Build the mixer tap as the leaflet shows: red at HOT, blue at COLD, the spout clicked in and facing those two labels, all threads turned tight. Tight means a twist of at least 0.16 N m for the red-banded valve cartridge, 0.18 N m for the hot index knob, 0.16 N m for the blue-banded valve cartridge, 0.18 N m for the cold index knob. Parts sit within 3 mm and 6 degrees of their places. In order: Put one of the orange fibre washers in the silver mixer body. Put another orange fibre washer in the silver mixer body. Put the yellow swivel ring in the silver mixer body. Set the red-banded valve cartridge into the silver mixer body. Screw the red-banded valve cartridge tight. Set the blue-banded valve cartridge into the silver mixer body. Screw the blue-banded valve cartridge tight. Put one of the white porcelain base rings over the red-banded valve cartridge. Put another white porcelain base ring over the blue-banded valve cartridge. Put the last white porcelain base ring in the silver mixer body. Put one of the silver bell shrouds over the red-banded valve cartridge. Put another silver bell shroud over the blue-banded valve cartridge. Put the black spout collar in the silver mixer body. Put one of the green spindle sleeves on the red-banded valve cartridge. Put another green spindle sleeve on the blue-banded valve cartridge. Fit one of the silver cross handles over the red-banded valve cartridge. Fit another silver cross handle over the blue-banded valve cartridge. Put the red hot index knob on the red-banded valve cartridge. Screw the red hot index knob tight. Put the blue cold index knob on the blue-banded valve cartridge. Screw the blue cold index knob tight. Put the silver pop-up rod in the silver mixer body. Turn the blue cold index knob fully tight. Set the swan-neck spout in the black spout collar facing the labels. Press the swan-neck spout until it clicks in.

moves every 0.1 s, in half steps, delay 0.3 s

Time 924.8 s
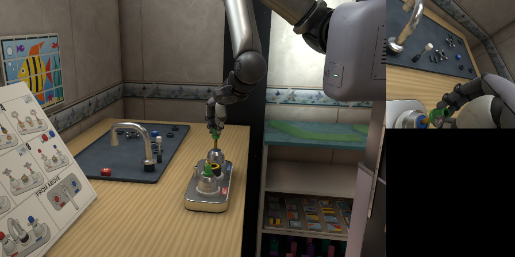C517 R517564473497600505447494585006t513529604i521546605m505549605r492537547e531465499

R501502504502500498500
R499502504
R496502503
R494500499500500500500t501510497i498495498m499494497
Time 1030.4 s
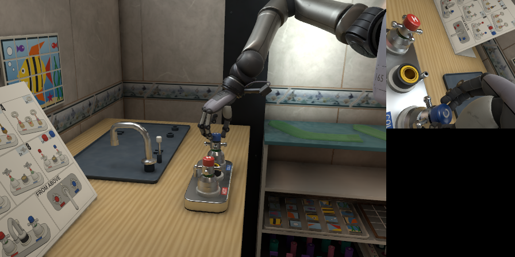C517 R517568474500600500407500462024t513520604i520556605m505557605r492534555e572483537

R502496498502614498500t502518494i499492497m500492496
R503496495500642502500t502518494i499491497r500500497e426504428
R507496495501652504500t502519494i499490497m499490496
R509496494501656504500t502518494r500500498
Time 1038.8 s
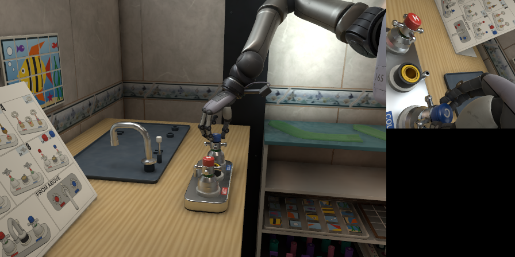C517 R517568474500600500407500462022t513521605i520555606m505556606r492534556e571480535

R506496497500648502500r500500497
R509496494500654502500t502518494i498489497m500492497r500500498
R509496494502656502500r500500498
R509496492502656502500t502517495r500500498e433524400
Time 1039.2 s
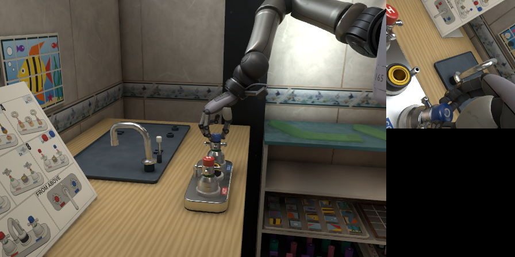C517 R517568474501600500400501498019t512523604i520554605m505555605r492534553e566482531

R509496492502656502500i498488496r500500498
R507496493502656502500
R505496495500656500500t502515495m499490496r500501498
R503496495500656500500
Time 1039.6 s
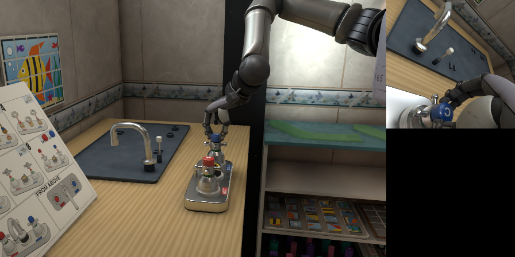C517 R517568474501600500432501573019t512524604i520555606m506556605r492534551e554483516

R504496497500656500500
R502496498500656500500r500501499
R500496500500650500500t500512496i498490497m500494497
R500498500500610500500t500505499i499497499m500498499
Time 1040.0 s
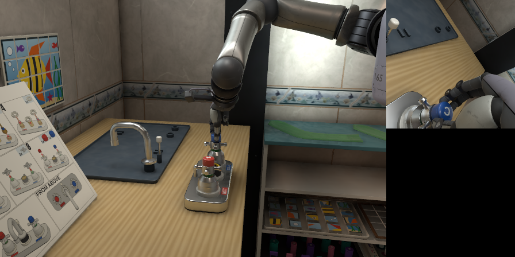C517 R517568474500600500510500600018t514525604i521556606m505556605r492535549e548489506

R502498500500558500500t499500500i500501500m500501500r500499501
R502498500500480500500t500499500i500503500m500503500
R502498498498416500500t500498500i500504500m500504500
R502498498500370500500t500497500i500504500m500505500
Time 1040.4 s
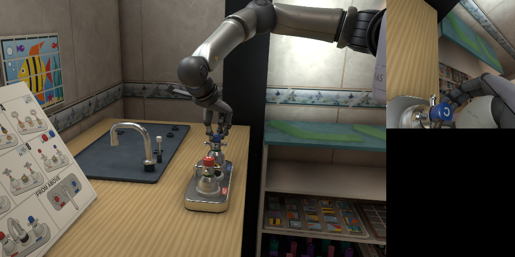C517 R517569474500600501578500563020t514523604i520555606m505555605r492536548e547495504

R504498497500352500500t499493500i500507500m500506501r500500503e511466514
R506498497500346500500t499495500i500505500r500499505
R505496495500346500500t499496500i499502500r500499505
R505496495500344500500m500501500
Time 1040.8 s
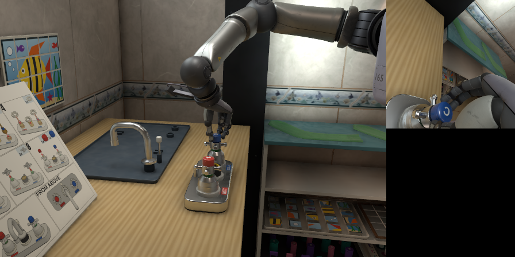C517 R517568474500600500559500580026t514521604i521560606m505559605r492534549e547493504

R507496495500344500500r500500502
R507498495500344500500
R507498495500344500500e560480593
R506498497500346500500e572490605
